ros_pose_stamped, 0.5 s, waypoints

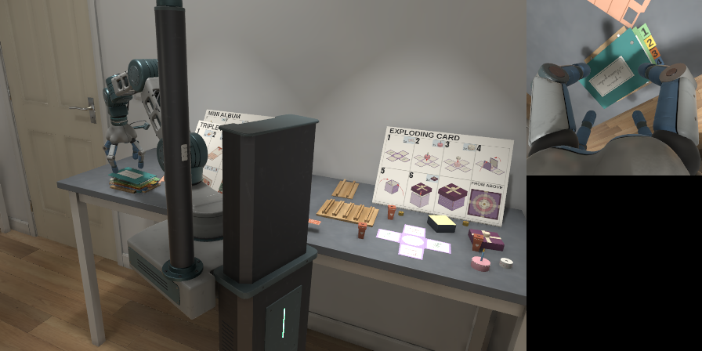R 681 -71 99, 9 -9 -99, -48 87 -13, 110, tips 0 -64 158, 64 0 158, 0 65 158, -64 0 157. Base. Camera -678 553 557, 66 -68 -33, -71 -70 3
pose: {position: {x: 0.6812, y: -0.0711, z: 0.0989}, orientation: {x: -0.250, y: 0.966, z: -0.057, w: 0.032}}
gripper: {position: 0.1101}
thumb: {thumb_x: 0.0000, thumb_y: -0.0644, thumb_z: 0.1576}
index: {index_x: 0.0643, index_y: 0.0000, index_z: 0.1577}
middle: {middle_x: 0.0000, middle_y: 0.0647, middle_z: 0.1575}
ring: {ring_x: -0.0643, ring_y: 0.0000, ring_z: 0.1574}
base: {forward: 0.0000, left: 0.0000, turn_left: 0.000}

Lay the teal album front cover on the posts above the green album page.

pose: {position: {x: 0.6860, y: -0.0882, z: 0.0969}, orientation: {x: -0.175, y: 0.985, z: 0.000, w: 0.000}}
gripper: {position: 0.1109}
thumb: {thumb_x: 0.0000, thumb_y: -0.0646, thumb_z: 0.1576}
index: {index_x: 0.0641, index_y: 0.0000, index_z: 0.1576}
middle: {middle_x: 0.0000, middle_y: 0.0653, middle_z: 0.1569}
ring: {ring_x: -0.0648, ring_y: 0.0000, ring_z: 0.1574}
